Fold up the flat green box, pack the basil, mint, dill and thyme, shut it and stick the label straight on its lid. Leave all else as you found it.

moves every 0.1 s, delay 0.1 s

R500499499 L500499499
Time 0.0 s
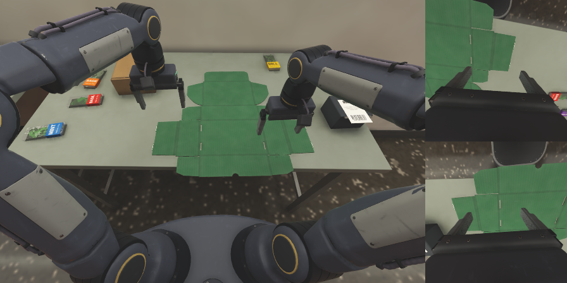C556 R549611340500600500400500494110e575528270 L460598354500600500400500494110e430529282 E497556

R500497499 L500497499
R500490499e500491500 L500490499e500491500
R500481499e500482500 L500481499e500482500
R500475499e500477500 L500474499e500477500
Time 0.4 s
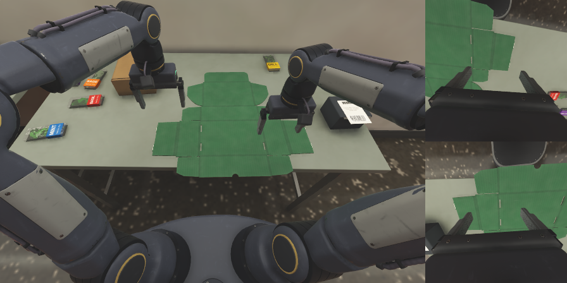C556 R549611340500600500400500494110e575529270 L460597354500600500400500494110e430531282 E497556

R499474499e500478500 L500474499e500478500
R499475499e500478500 L500475499e500478500
R500482499e500479502 L499482499e500479501
R500490499e500484503 L499490499e500484501
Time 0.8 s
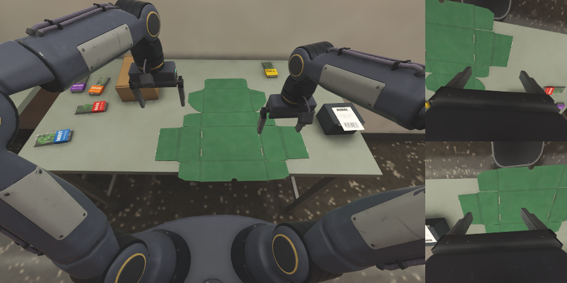C556 R549610339500600500400500494110e575529269 L460596354500600500400500494110e430530282 E497556

hold
hold
hold
hold
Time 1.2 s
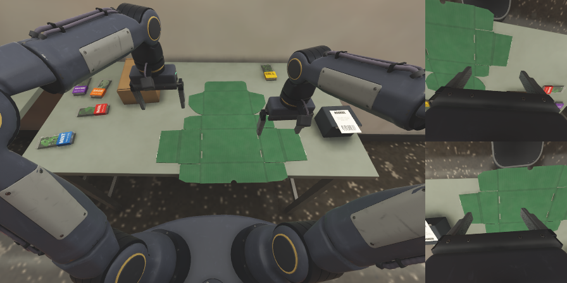C556 R549612339500600500400500494110e575528270 L460598354500600500400500494110e430529282 E497556

hold
B495495499
B484486496
B472475493
B463468491
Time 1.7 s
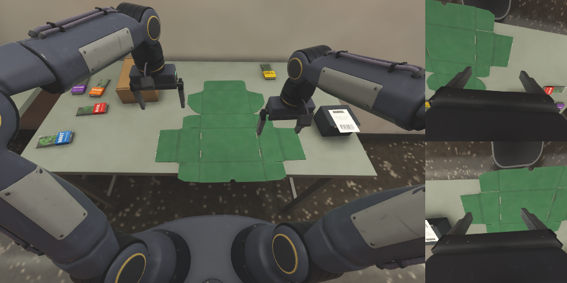C556 R550612339500600499400500494110e576528269 L460599353500600500400500494110e431529281 E497556

B460465491
B463467492
B471473493
B483484495
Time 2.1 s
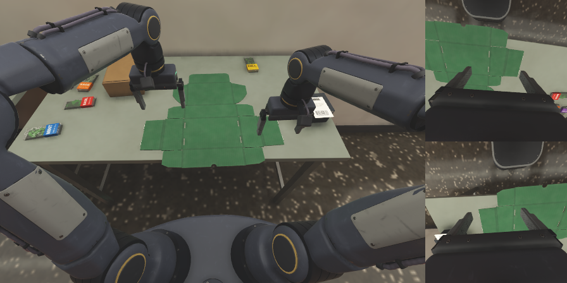C556 R549611340500600500400500494110e575528270 L460598354500600500400500494110e430529282 E497556

hold
hold
hold
R501499499
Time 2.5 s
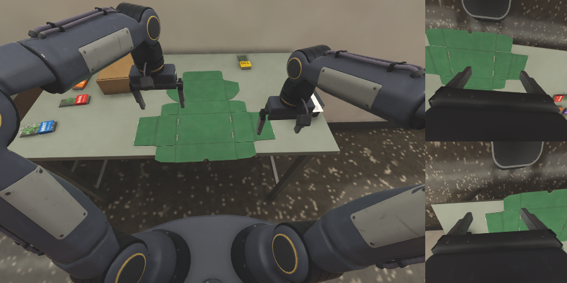C556 R549611340500600500400500494110e575528270 L460598354500600500400500494110e430529282 E497556

hold
hold
hold
hold
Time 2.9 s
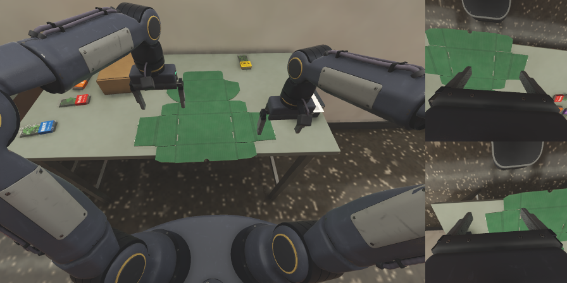C556 R549611340500600500400500494110e575528270 L460598354500600500400500494110e430529282 E497556

E502496
E508484
E513474
E513475
hold
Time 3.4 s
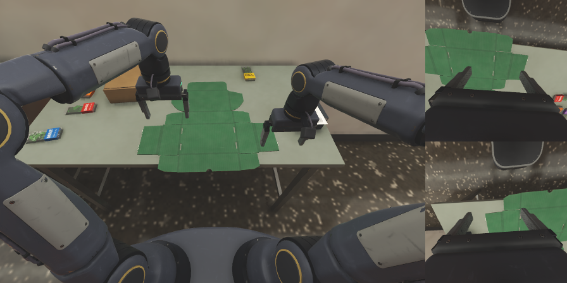C552 R553612337500600500400500497110e576529266 L464599353500600500400500497110e432530283 E499552

hold
hold
hold
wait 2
R492514506500500503460 L512516509500500500490
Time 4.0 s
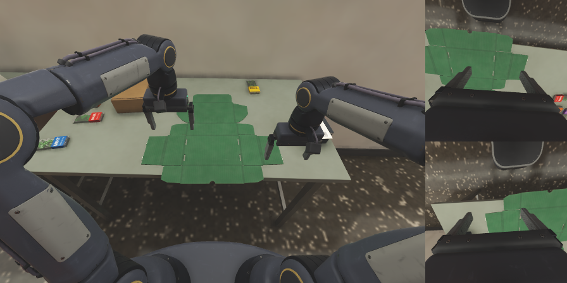C550 R555613335500600500400500499110e577529264 L467600353500600500400500499110e433531283 E500550

R484529512500500505460 L525532518
R482539516500500506460 L532541524
R484538514501500505500 L530540524
R486538511501500503460 L529540522
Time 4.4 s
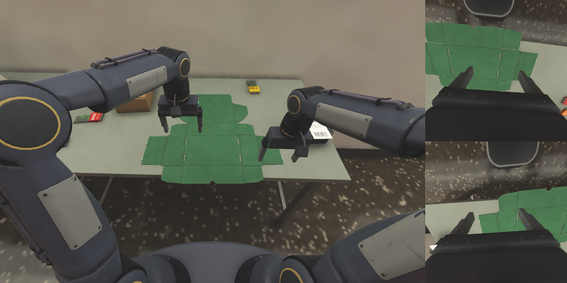C550 R550623339494600499400494499094e576531272 L475611360500600499400500499100e439535293 E500550

R487539509501500501470 L527541520
R488540508 L523545517
R490538507 L519548514
R494524503 L514549511
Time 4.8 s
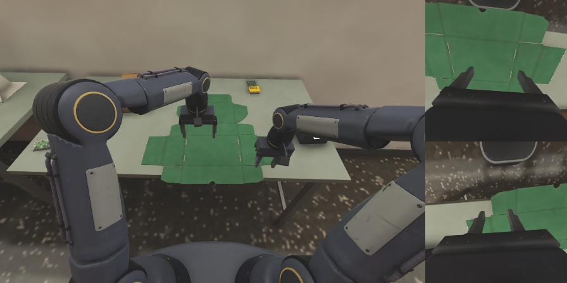C550 R544640343492600500400492499050e574535286 L486629369500600499400500499100e448543306 E500550

L510547507
R499499499 L506537504
L503526502
L501520501
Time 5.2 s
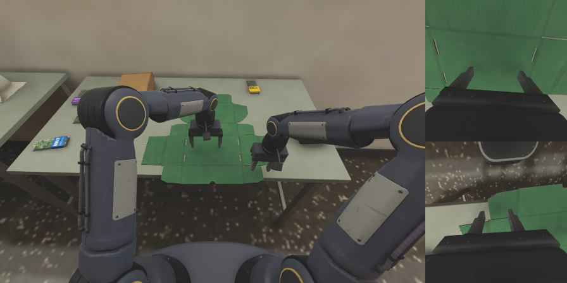C550 R543647344492600500400492499050e573537290 L491648372500600499400500499100e454552315 E500550

L500518500
L500512499
hold
hold
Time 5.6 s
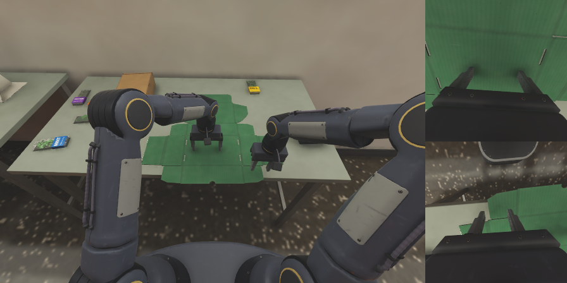C550 R543647345492600500400492499050e573537291 L491654374500600500400500499100e455554318 E500550

hold
R499510501499500501500 L500510499
R498520501 L500511499
R498519501
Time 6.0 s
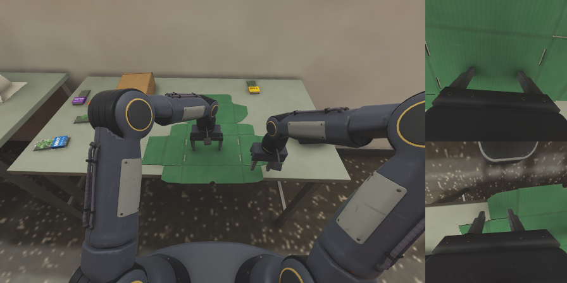C550 R543648345491600500400491499050e573537293 L492654374500600500400500499100e455554318 E500550

R497511500
R495504500
R493501500
R493500500500499500500
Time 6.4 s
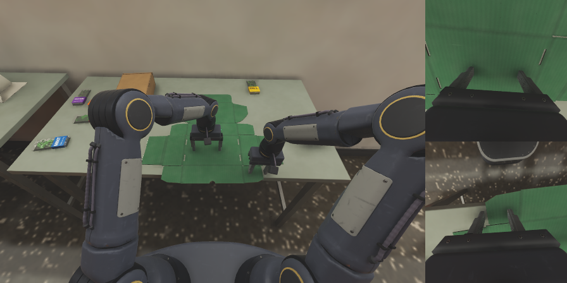C550 R542654345491600499400491499050e572540297 L491654374500600500400500499100e455554318 E500550

R494499500 L500511499
R496493500
R495487500
R492480500
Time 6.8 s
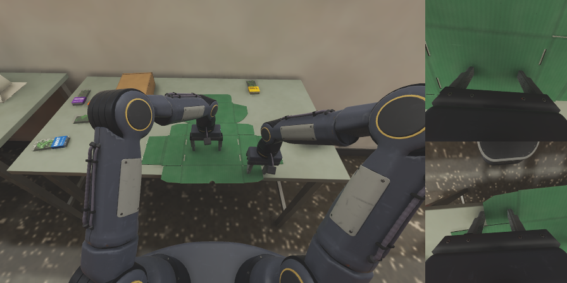C550 R541653345492600499400492499051e571539297 L491654374500600500400500499100e455554318 E500550

R489476500
R484474500
R483477500500500503500
R495491500500500508500
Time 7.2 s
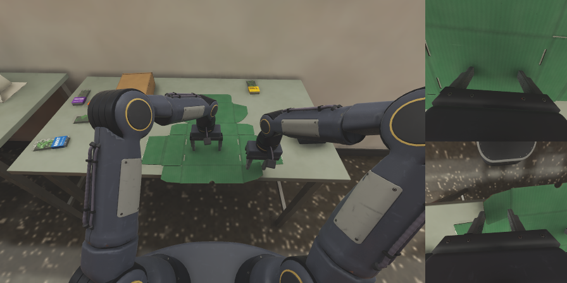C550 R538644345492600499400492499051e571536292 L491654374500600500400500499100e455554318 E500550

R510504500500500514500
R520511500501500518500
R521511500501500518500
R513514500500500517500
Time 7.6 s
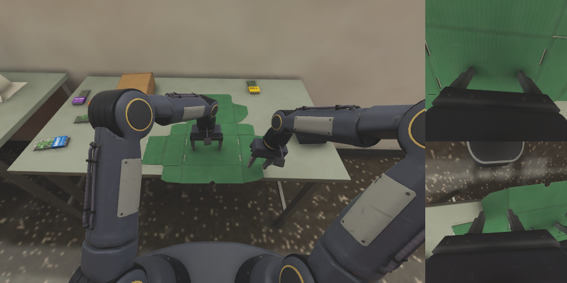C550 R540644345476597499403476499050e577537290 L492654374500600500400500499100e455554318 E500550

R500515500500500514500
R491511500500500508500
R487504500500500503500
R486490500
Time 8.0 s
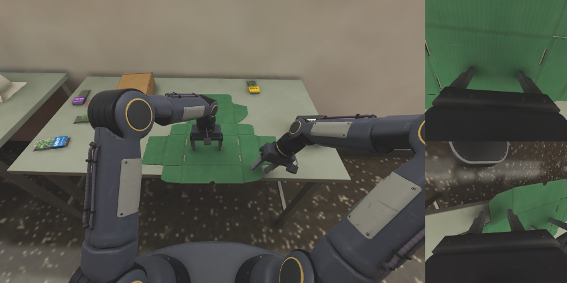C550 R542649345458591499409458499050e585542292 L491654374500600500400500499100e455554318 E500550

R486479500
R483474499
R477474499
R472479500
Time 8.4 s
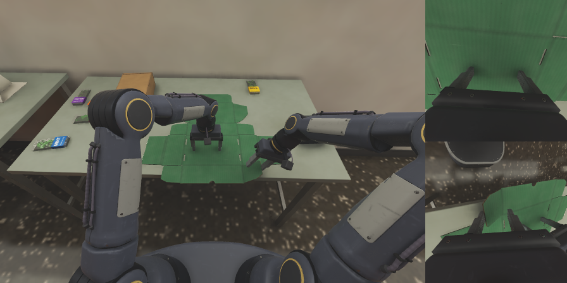C550 R536643345458591499409458499050e583540290 L491654374500600500400500499100e455554318 E500550

R468486500
R467494500
R466500499
R466507499
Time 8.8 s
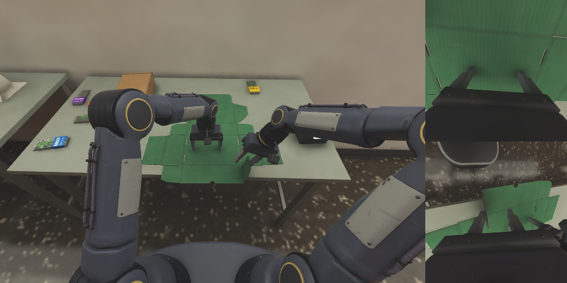C550 R524636345458591499409458499050e578538290 L491654374500600500400500499100e455554318 E500550

R468514499
R474520500
R480523500
R488520499
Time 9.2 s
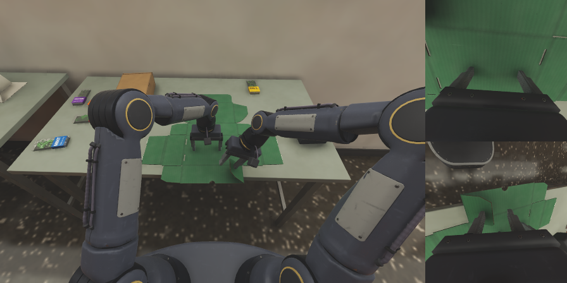C550 R511642345458591499409458499050e573540297 L492654374500600500400500499100e455554318 E500550

R493515499
R497508500
R500500500
R505485500
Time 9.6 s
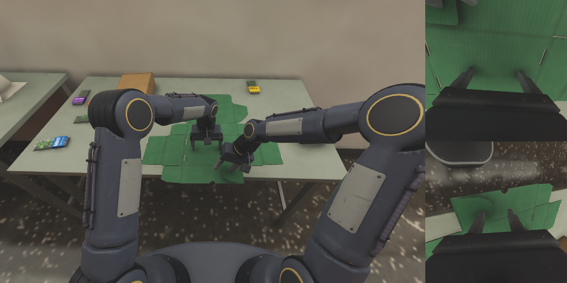C550 R507648345458591499409458499050e570542302 L492654374500600500400500499100e455554318 E500550

R512470500
R519460500
R524458502
R528464508500500499500
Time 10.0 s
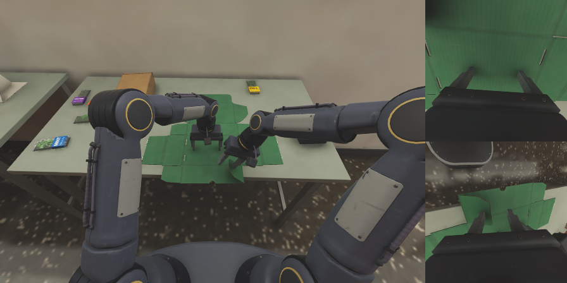C550 R511640345458591499409458499050e573538294 L492654374500600500400500499100e455554318 E500550

R532473517500500497500
R534486527500499494500
R534497535500500492500
R532505540500500491500
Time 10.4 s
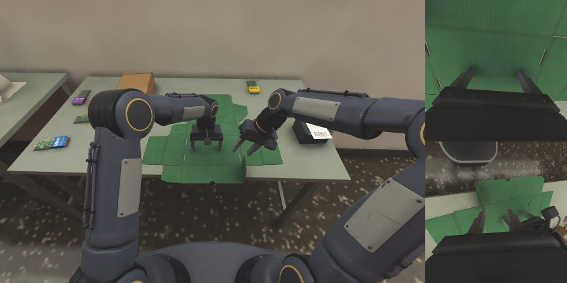C550 R525626352461592500408461499050e576536289 L491654374500600500400500499100e455554318 E500550

R527508542500500492500
R521511546500500491500
R515513547500500491500
R511514549500500491500
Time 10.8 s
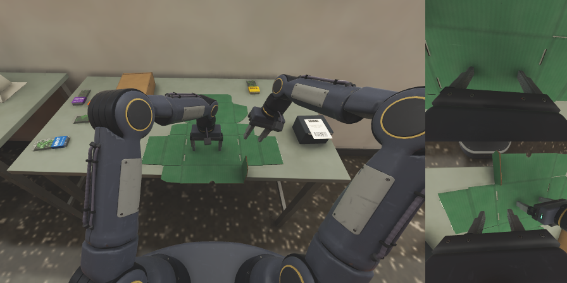C550 R536629369473596499404473499050e574543301 L491654374500600500400500499100e455554318 E500550

R508515549501500491500
R507516548501500491500
R507518546501500491500
R505527541501500493500
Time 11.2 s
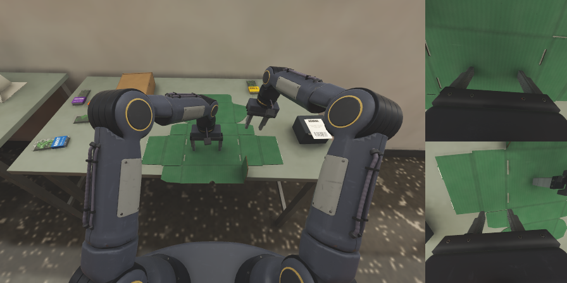C550 R541635390485599499401485499050e566555317 L492654374500600500400500499100e455554318 E500550

R502532532
R502523517
R501509506
hold
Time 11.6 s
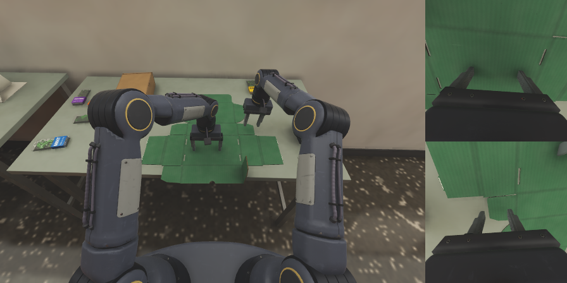C550 R542646403491600499400491499050e560570328 L492654373500600500400500499100e455554317 E500550

hold
hold
hold
R499511500
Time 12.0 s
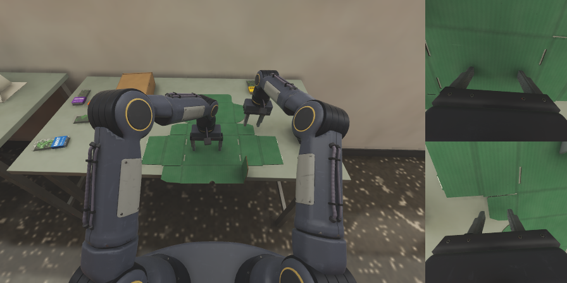C550 R542646403491600500400491499050e560570328 L492654374500600500400500499100e455554318 E500550

R498521499
R498520499
R497511499
R495505499
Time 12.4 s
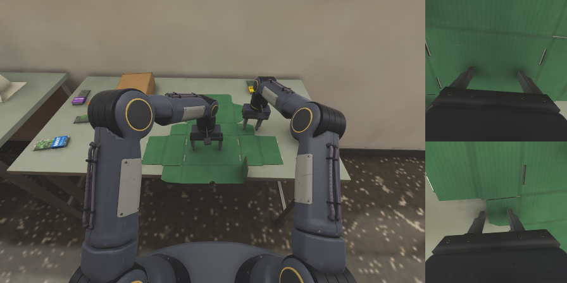C550 R542653403491600500400491499050e560572329 L492654374500600500400500499100e455554318 E500550

R492501500
R492500500
R495499500
R495493499
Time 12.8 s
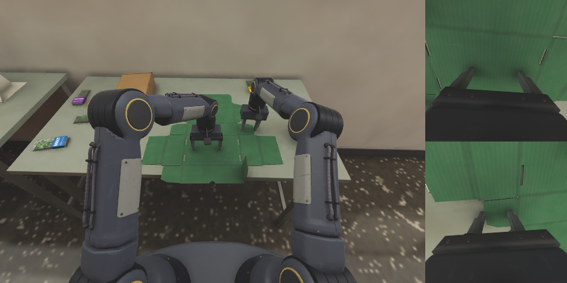C550 R540654403492600500400492499051e558572330 L491654374500600500400500499099e455554318 E500550

R494487499
R492480499
R488477499500500501500
R483475499
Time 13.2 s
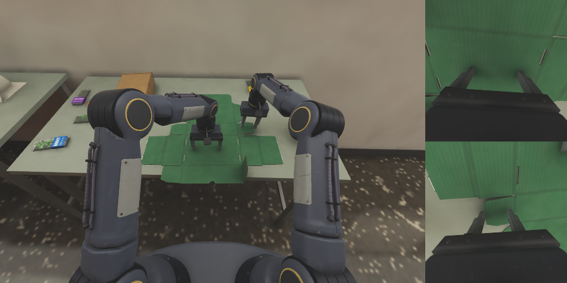C550 R539649403492600500400492499051e558571329 L491654374500600500400500499099e455554318 E500550

R482478499500500502500
R494491499500500508500
R509504499500500515500
R520512499500500518500e541512499
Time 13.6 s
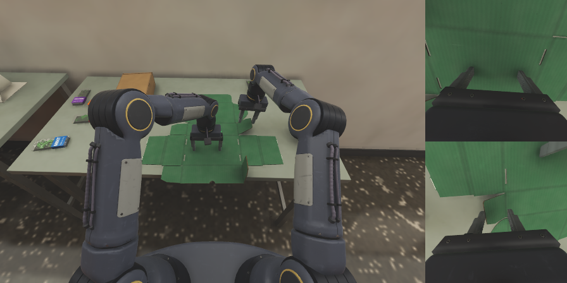C550 R536641403489599500401489499050e557568328 L492654374500600500400500499099e455554318 E500550

R521512500500500518500e539516499
R512514500500500516500
R500515500500500514500
R491511499500500509500
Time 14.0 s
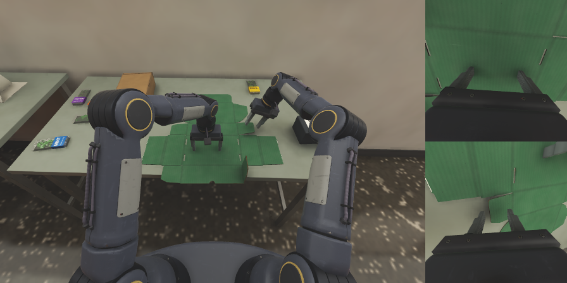C550 R543648403463593500407463499050e571574328 L491654374500600500400500499099e455554318 E500550

R487504499
R486490500
R486478500
R482473500
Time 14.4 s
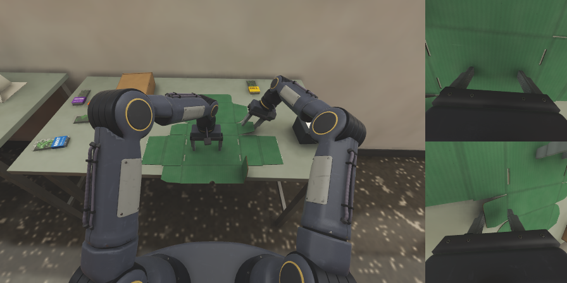C550 R538647403458591500409458499050e573576328 L491654374500600500400500499099e455554318 E500550

R478475499
R472479499
R468485499
R466494500
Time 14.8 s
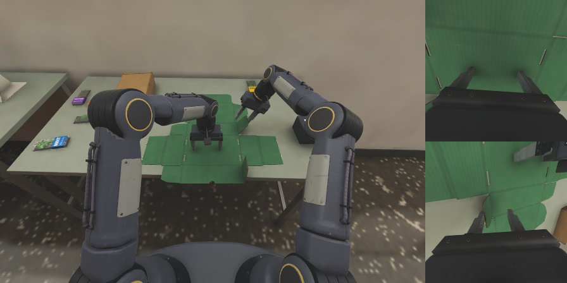C550 R528637403458591500409458499050e568571327 L491654374500600500400500499099e455554318 E500550

R466500500
R467508500
R469514499
R475520499
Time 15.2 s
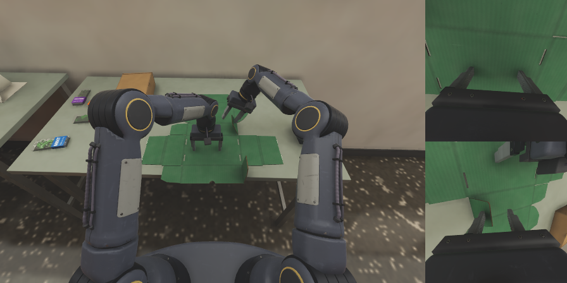C550 R514639403458591500409458499050e561571329 L492654374500600500400500499099e455554318 E500550

R480522499
R487521500
R493516499
R497508500
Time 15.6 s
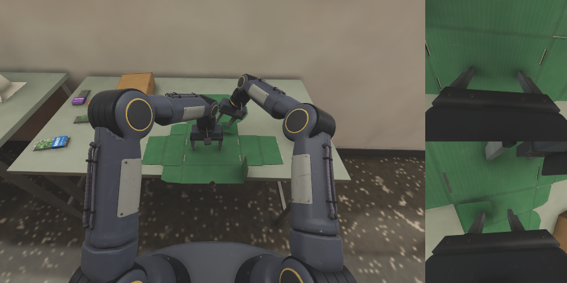C550 R507647403458591500409458499050e556575331 L492654374500600500400500499099e455554318 E500550

R500500500
R505485500
R510473500
R508477500
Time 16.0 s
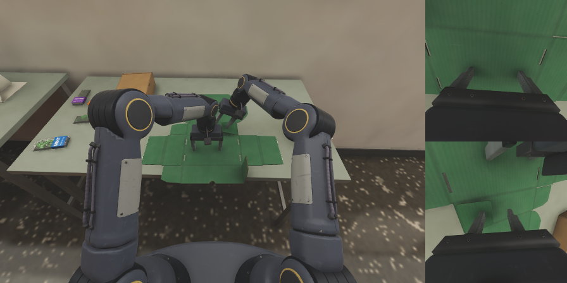C550 R507646403458591499409458499050e556575331 L492654374500600500400500499099e455554318 E500550

R503491499
hold
hold
R511480500
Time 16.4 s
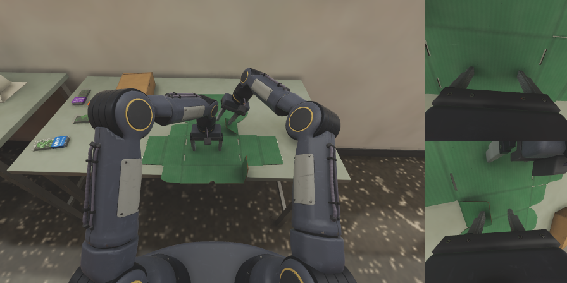C550 R509641403458591500409458499050e557572330 L492654374500600500400500499099e455554318 E500550

R522462499500499500540 L499509499
R525460494502496500540 L498497499500500499500
R519475488503491499540 L495483499
R512487485504486498540 L491471501
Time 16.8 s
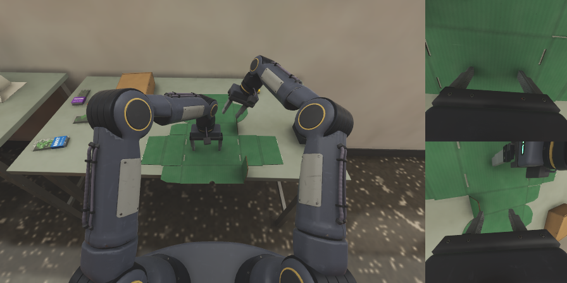C550 R516629402458591500409458497055e560567326 L491653373500600500400500499100e455554317 E500550

R507494485505483497530 L488467504501500498460
R505499485506481497500 L482474510500500498460
R504501484506481497500 L477482515500500498460
R504502483506481498500 L473490517500500498460
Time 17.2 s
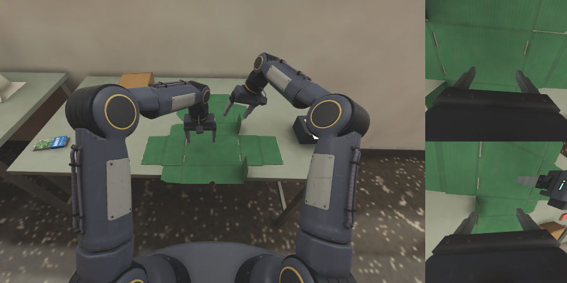C550 R520626396461592497412462473091e564562323 L486642375502600500400502499092e450550313 E500550

R504502483506481498500 L472493518500500499473
R503503483506481497500 L472495519500500499500
R500503484506481497500 L472497520500500499500
R498503484505481497500 L471498520500500498500
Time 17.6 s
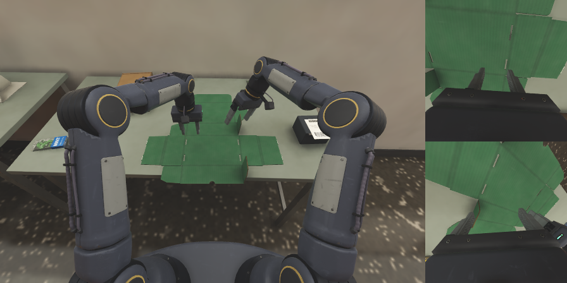C550 R522627388467594495424470443100e567558319 L473638384505600500400505499050e444552315 E500550

R497503484506481497500 L472498520
R495504484506481497500 L472499521501500499500
R494505484506481498500 L474501521501500499500
R492506485506481498500 L474504522
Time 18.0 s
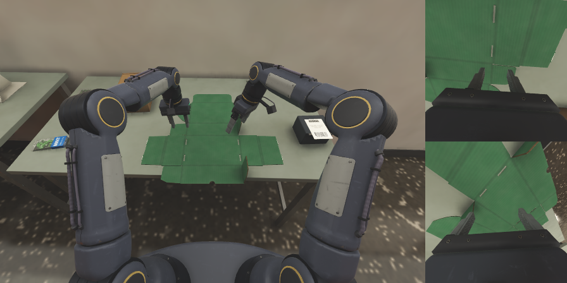C550 R521629382472596494441478422100e569555316 L462638393507600500400507499050e440557319 E500550

R491506486506481497500 L476508521500500499500
R491506488506481497500 L482517516500500499500
R492508488506481497500e502501500 L489523509
R493513488506482498500 L495517503
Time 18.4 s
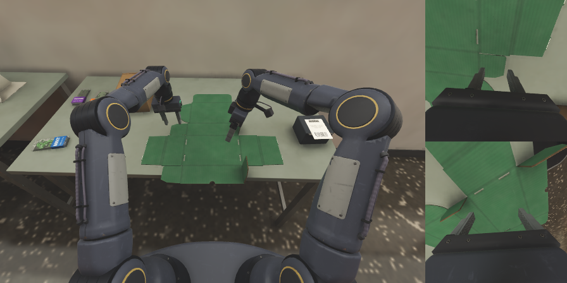C550 R517632377477597496465488407100e569553314 L453643401508600500400508499050e437566325 E500550

R493519489506481498500 L499506500
R494528492506481497500
R496536496505482497500
R497536498504487498500
